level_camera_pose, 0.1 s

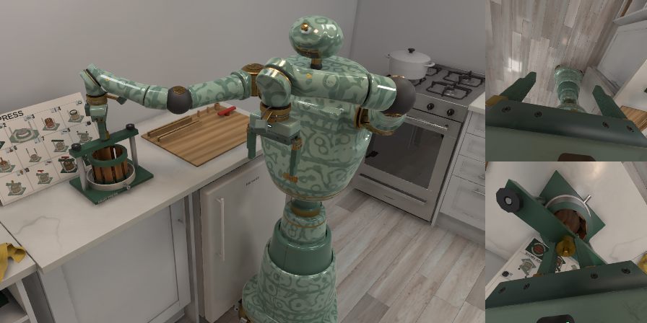R -484 687 1304, 0 100 0, 21 0 -98, 33. L 80 515 846, 0 100 0, -79 0 61, 110. Base. Camera 894, 1 52 85, 100 -2 0
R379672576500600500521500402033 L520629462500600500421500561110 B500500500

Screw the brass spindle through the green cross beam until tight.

R379672576500600500475500403000
